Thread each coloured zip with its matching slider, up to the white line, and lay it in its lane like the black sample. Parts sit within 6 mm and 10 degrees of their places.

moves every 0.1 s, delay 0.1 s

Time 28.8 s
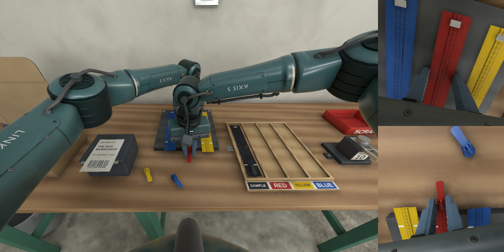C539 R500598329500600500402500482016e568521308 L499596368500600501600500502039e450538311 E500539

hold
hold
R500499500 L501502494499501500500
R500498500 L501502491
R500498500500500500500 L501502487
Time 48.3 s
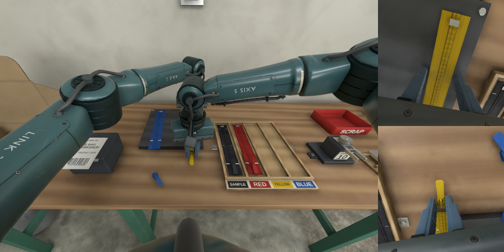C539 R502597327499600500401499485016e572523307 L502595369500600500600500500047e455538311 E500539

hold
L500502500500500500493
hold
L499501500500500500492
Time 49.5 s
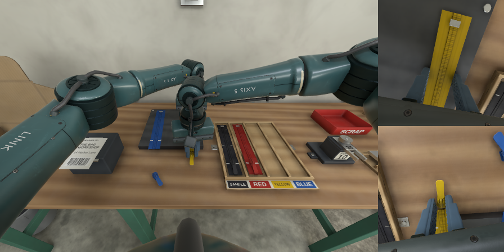C539 R502597327499600500401499485016e572523307 L502596368500600500600500501039e453538311 E500539

hold
L499501498
L498501497
L498501495
L499501494
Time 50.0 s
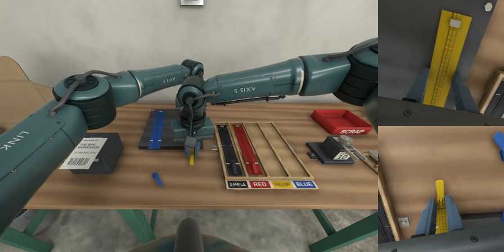C539 R502597327499600500401499485016e572523307 L501596368500600500600500501039e452538311 E500539

L500501494
L500501494
hold
hold
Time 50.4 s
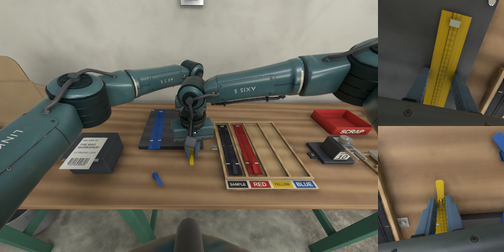C539 R501597327499600500401499485016e572523307 L501596366500600501600500501039e449538312 E500539

hold
R500499500 L500501495
R500497500 L500501492
L501501488
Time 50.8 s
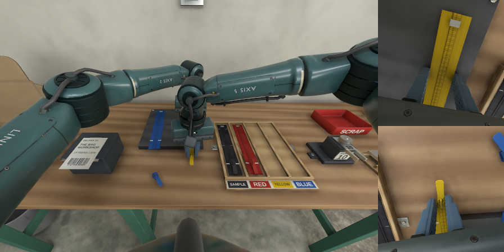C539 R501597327499600500401499485016e572523307 L501596365500600501600500501039e448537312 E500539

L501501486
L501501483
L500501482
L500501482
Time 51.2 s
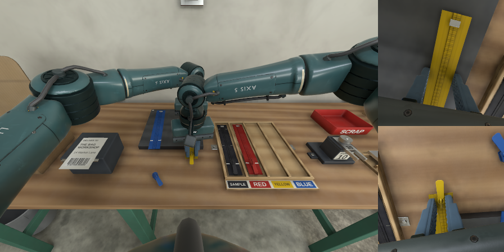C539 R501596327499600500401499485016e572523307 L501596359500600501600500501039e444536312 E500539

L500501484
L500501489
L500501494
hold
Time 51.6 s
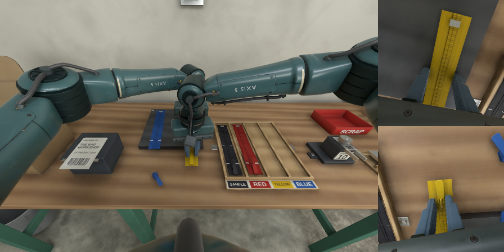C539 R501596327499600500401499485016e572523307 L501596355500600501600500501039e440535312 E500539

hold
R500500500500500499505 L500501499500501500510
L500501499500501500508
R500500500 L501501499
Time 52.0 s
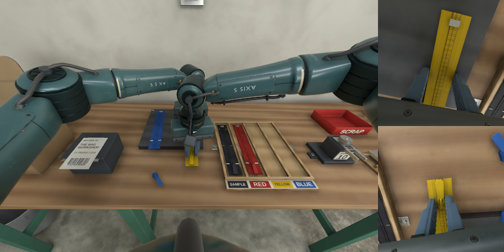C539 R502596327500600500401500485016e572523307 L501596354500600501600500501045e440535312 E500539

hold
R500499500 L502500499
R500488500 L502490500
R500474500 L502477502
R500459499 L499461504500500500500
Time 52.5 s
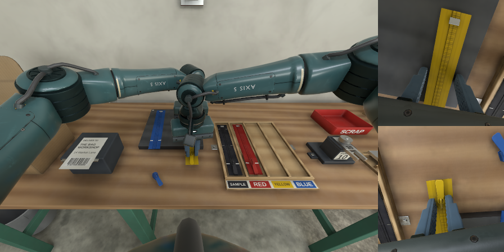C539 R502595327500600500401500485016e572522307 L501595354500600500600500501047e440534311 E500539

R500450499e502475490 L496455504
R500444499e501474489 L487455502
R500442499e499475489 L477461500
R501443500e498477489 L464469498
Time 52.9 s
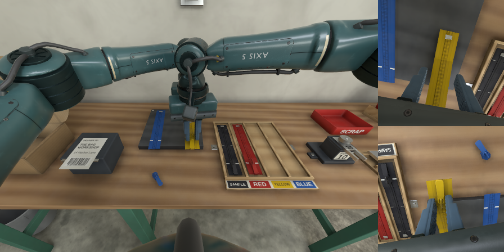C539 R502575327500600501401500485016e573513303 L499578355500600500600500500047e439526310 E500539

R502446501e498480489 L455477495
R509454503e503484489 L450481492
R518463506500500500500e510489490 L449482490500500500505
R531476511e519495492 L452484485
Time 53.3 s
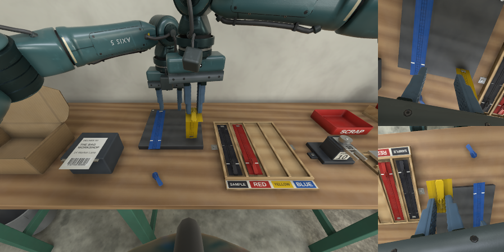C539 R503553328500600501401500485016e573505299 L482567353500600501600500500047e424521306 E500539

R540487515e526501493 L455487480
R548496519500500500500e531506492 L458489473
R551500520e533510492 L460491468e459496473
R553502520e532511491 L462492463
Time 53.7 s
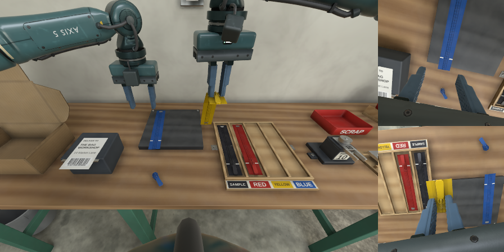C539 R519546334499600501401500485016e583505295 L463561345501600501600499500052e405519298 E500539

R555503521500500500500e530511490 L463493459
R554503520e526511490 L465495458
R553503520e523510491 L465495458
R551502520500501500500e519509492 L464494457
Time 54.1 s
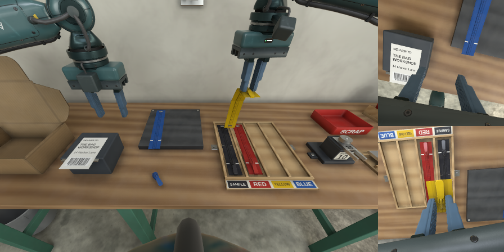C539 R541547342499600500401499485016e595509292 L447559329501600501600499500052e388519284 E500539

R547502518e515508493 L464494458
R538502515500500500500 L466495460
R527501510 L469495463
R515501505 L475496470
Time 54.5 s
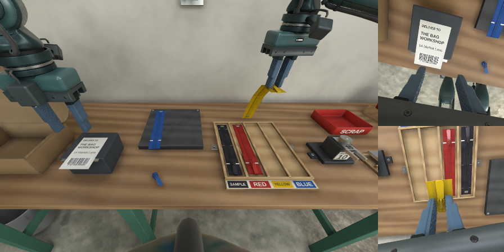C539 R561548349499600500401499485016e602513289 L432557311501600501600499500052e375524268 E500539

R505500502 L482497479
L491498489
hold
L500500500499500501500
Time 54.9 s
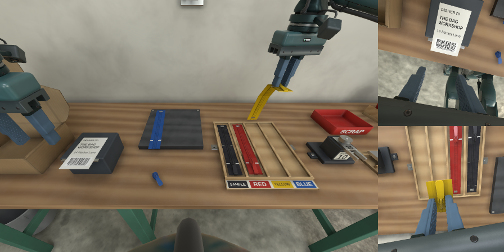C539 R565548351499600500401499485016e602513289 L425555302501600501600499500052e370529258 E500539

hold
hold
hold
R500512499500501500500
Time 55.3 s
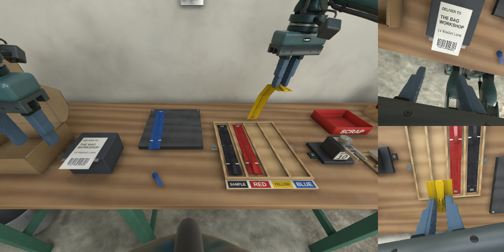C539 R565548351499600500401499485016e602513289 L425555302500600500600500500052e370528259 E500539

R501523496500502500500
R503529484500502500500 L500500500
R502528472
R501530463
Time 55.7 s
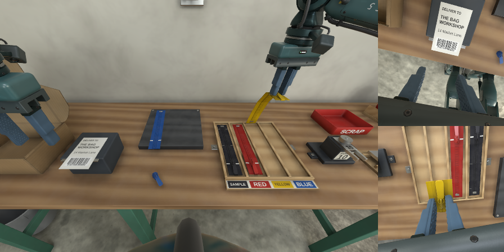C539 R565556348499600500401499487016e606517287 L425555302500600500600500500052e370528259 E500539

R500532462e524511478
R501535464
R500536467
R500541472
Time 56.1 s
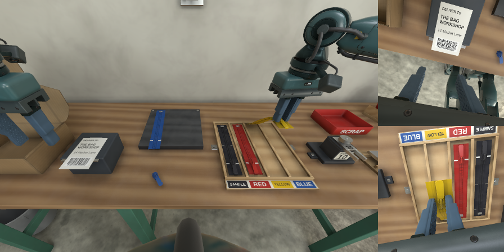C539 R565569333499600501401499487016e617522278 L425555302500600500600500500052e370528259 E500539

R500544479
R500545485
R500542490
R499534494500499500500
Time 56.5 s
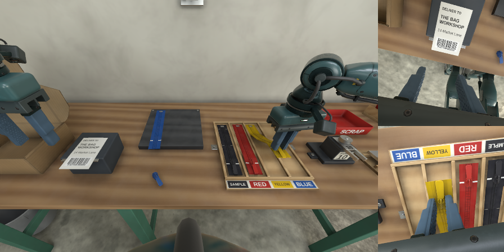C539 R565587323499600500401499487016e622530273 L425555302500600500600500500052e370528259 E500539

R499525497500498500500e499503502
R499513499e498499502
R500504500e499500501
R500500500e500501500
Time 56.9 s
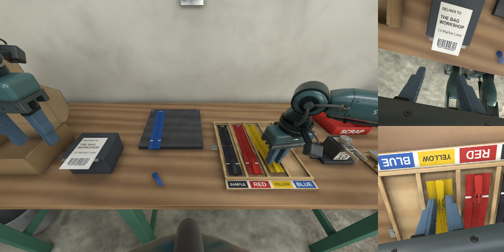C539 R565598321499600500401499485016e623532274 L425555302500600500600500500052e370528259 E500539

Re500501500
hold
hold
hold
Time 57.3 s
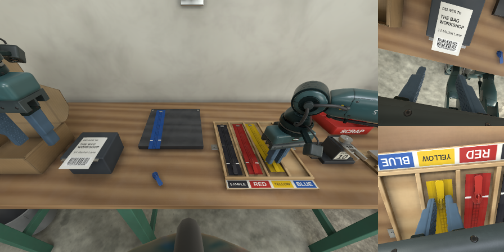C539 R565598321499600500401499485016e623533273 L425555302500600500600500500052e370528259 E500539

R501503498
R502505496500500500510
R501504496500500500509
hold
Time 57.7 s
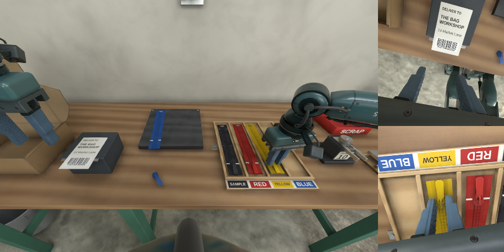C539 R565599320499600500401499485020e623533273 L425555302500600500600500500052e370528259 E500539

R500500500
R500498500
R500488500
R499476500
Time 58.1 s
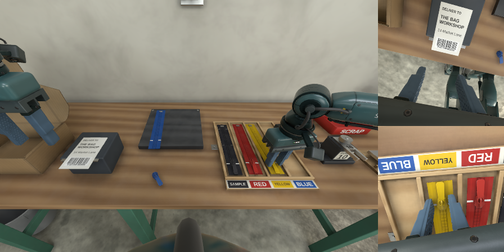C539 R565598320499600500401499485025e623534273 L425555302500600500600500500052e370528259 E500539

R495466499500499500500
R489464498500498499509
R477469498500495499500
R466479497500493500500e482482520
